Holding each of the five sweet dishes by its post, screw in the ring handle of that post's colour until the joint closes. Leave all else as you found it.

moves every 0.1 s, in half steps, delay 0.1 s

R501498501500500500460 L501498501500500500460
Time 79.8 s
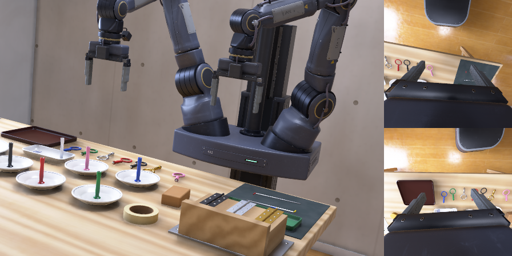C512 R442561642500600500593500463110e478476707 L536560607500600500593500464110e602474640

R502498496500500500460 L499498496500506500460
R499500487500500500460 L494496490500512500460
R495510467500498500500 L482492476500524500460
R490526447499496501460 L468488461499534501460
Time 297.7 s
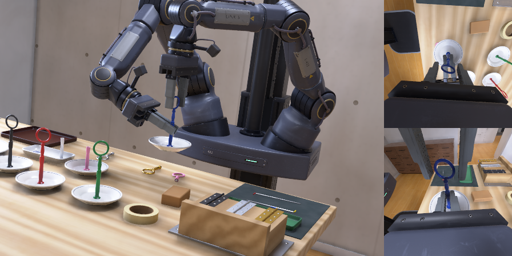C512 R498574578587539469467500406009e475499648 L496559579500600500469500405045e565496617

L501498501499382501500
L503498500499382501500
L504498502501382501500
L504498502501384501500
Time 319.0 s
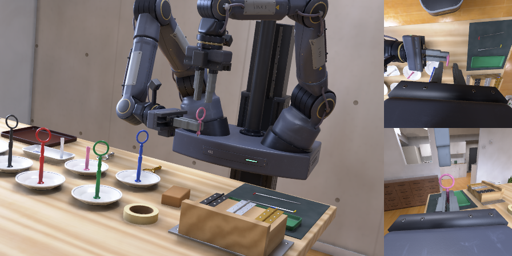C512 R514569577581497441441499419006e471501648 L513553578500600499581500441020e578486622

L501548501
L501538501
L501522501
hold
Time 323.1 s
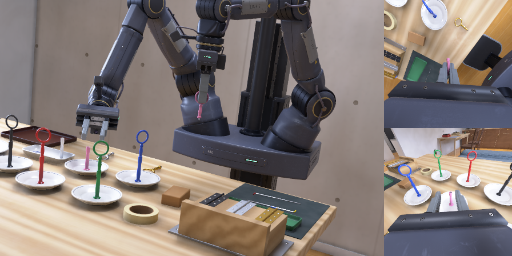C512 R446585579502533406400499497034e467494660 L512553578500600500487500599004e567484635

R499498501507514499500 L503498500501456501500
R501498501 L503498500500478500500
R501498501501502501500
hold
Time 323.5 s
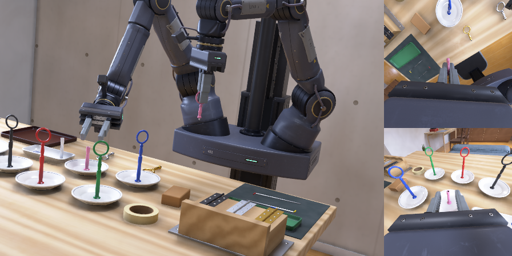C512 R445585579494537407400499506034e469492661 L512553578500600500460500592004e565485635

hold
hold
R503504495500500500492
R502512487
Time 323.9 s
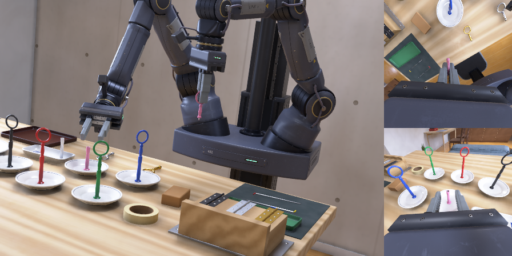C512 R445585578494537407400499506034e469493660 L512553578500600500460500592004e565485635

R501524475
R499530466
R501532465
R500526473
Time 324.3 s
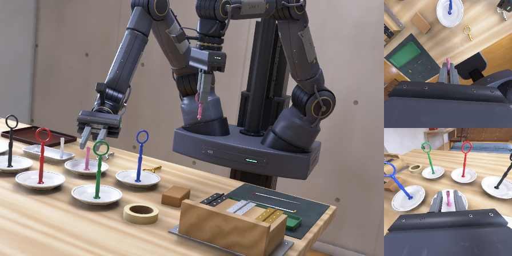C512 R445591572494538407400499506026e468498653 L512553578500600500460500592004e565485635

R501514486
R502504493
hold
hold
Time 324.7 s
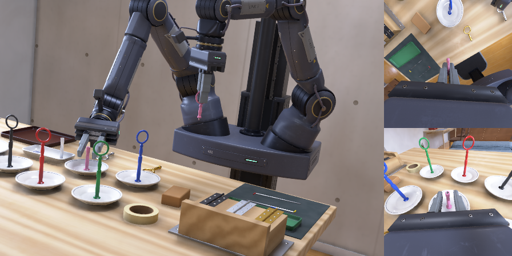C512 R445594570494537407400499506026e468501651 L512553578500600500460500592004e565485635

R501498501500500500474
hold
hold
hold
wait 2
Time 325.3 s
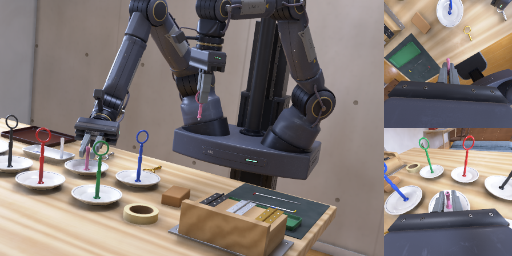C512 R445594570494537407400499506010e468501651 L512553578500600500460500592004e565485635

hold
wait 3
R503490500
R503476500
R504452502e516470521
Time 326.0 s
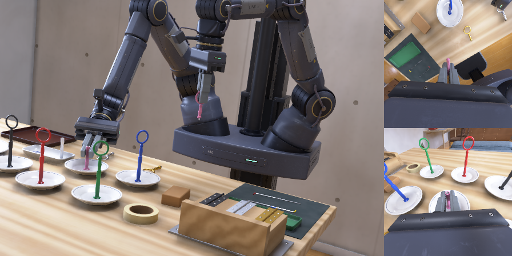C512 R445592570494538408400499506009e468499652 L512553578500600500460500592004e565485635

R504434502
R507422505
R512424508499496501500
R527442519500490500500
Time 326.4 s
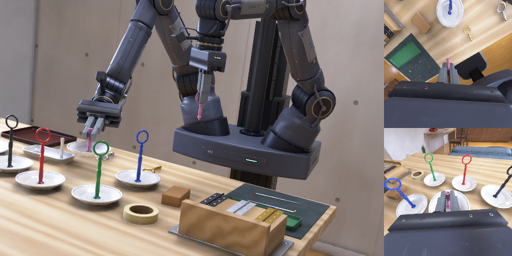C512 R445580570494538407400499506009e471492658 L512553578500600500460500592004e565485635

R544462531500482500500
R564480545500474500500
R580492554500468500500
R595498549500464500500
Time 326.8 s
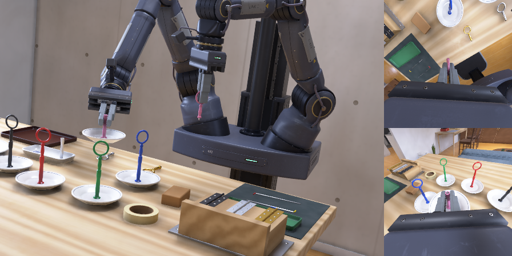C512 R457573579510538408401499489009e472485670 L512553578500600500460500592004e565485635

R607500539500460500500 L501500501
R611500516500458500500 L497500503
R612500496500458500500 L489500502
R610500479500458500500 L473498503
